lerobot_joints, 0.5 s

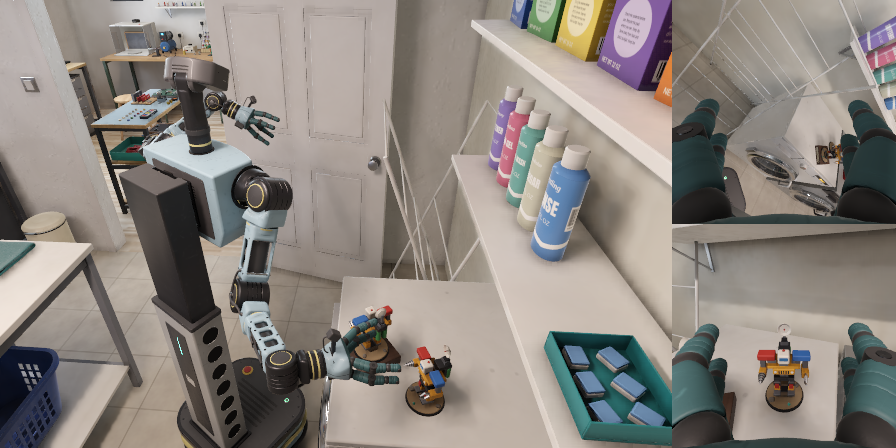R joints -24 -1 119 93 108 -81 14, -13 -650 227, 82 -57 -4, -57 -82 0, 112, tips 19 -66 131, 19 66 131, -19 66 131, -19 -66 131. L joints 31 64 -5 131 -81 65 -46, 442 149 413, 46 -75 -49, -31 -65 70, 112, tips 19 66 131, 19 -66 131, -19 -66 131, -19 66 131. Torso joints 798. Base. Camera -555 -969 958, 65 53 -54, 63 -78 -1
{"right_j1.pos": -23.9, "right_j2.pos": -1.1, "right_j3.pos": 118.6, "right_j4.pos": 93.3, "right_j5.pos": 107.6, "right_j6.pos": -81.3, "right_j7.pos": 13.9, "right_grip.pos": 100, "right_thumb_x.pos": 18.8, "right_thumb_y.pos": -66.1, "right_thumb_z.pos": 131.1, "right_index_x.pos": 18.6, "right_index_y.pos": 65.8, "right_index_z.pos": 131.3, "right_middle_x.pos": -18.6, "right_middle_y.pos": 66.2, "right_middle_z.pos": 130.9, "right_ring_x.pos": -18.6, "right_ring_y.pos": -66.2, "right_ring_z.pos": 131.0, "left_j1.pos": 30.6, "left_j2.pos": 63.9, "left_j3.pos": -5.1, "left_j4.pos": 130.5, "left_j5.pos": -80.8, "left_j6.pos": 65.2, "left_j7.pos": -45.9, "left_grip.pos": 100, "left_thumb_x.pos": 18.6, "left_thumb_y.pos": 65.7, "left_thumb_z.pos": 131.2, "left_index_x.pos": 18.6, "left_index_y.pos": -66.2, "left_index_z.pos": 131.3, "left_middle_x.pos": -18.6, "left_middle_y.pos": -65.7, "left_middle_z.pos": 131.0, "left_ring_x.pos": -18.6, "left_ring_y.pos": 66.1, "left_ring_z.pos": 131.0, "t1.pos": 797.8, "forward.pos": 0.0, "left.pos": 0.0, "turn_left.pos": 0.0}

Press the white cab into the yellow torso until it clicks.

{"right_j1.pos": -25.1, "right_j2.pos": -1.8, "right_j3.pos": 120.1, "right_j4.pos": 94.3, "right_j5.pos": 109.1, "right_j6.pos": -82.4, "right_j7.pos": 15.4, "right_grip.pos": 100, "right_thumb_x.pos": 18.7, "right_thumb_y.pos": -66.5, "right_thumb_z.pos": 131.1, "right_index_x.pos": 18.6, "right_index_y.pos": 65.8, "right_index_z.pos": 131.3, "right_middle_x.pos": -18.6, "right_middle_y.pos": 66.2, "right_middle_z.pos": 131.0, "right_ring_x.pos": -18.6, "right_ring_y.pos": -66.2, "right_ring_z.pos": 131.0, "left_j1.pos": 30.6, "left_j2.pos": 63.9, "left_j3.pos": -5.1, "left_j4.pos": 130.5, "left_j5.pos": -80.8, "left_j6.pos": 65.2, "left_j7.pos": -45.9, "left_grip.pos": 100, "left_thumb_x.pos": 18.5, "left_thumb_y.pos": 66.2, "left_thumb_z.pos": 131.1, "left_index_x.pos": 18.6, "left_index_y.pos": -66.4, "left_index_z.pos": 131.6, "left_middle_x.pos": -18.6, "left_middle_y.pos": -66.0, "left_middle_z.pos": 130.9, "left_ring_x.pos": -18.6, "left_ring_y.pos": 66.3, "left_ring_z.pos": 131.1, "t1.pos": 797.8, "forward.pos": 0.0, "left.pos": -0.1, "turn_left.pos": 0.0}
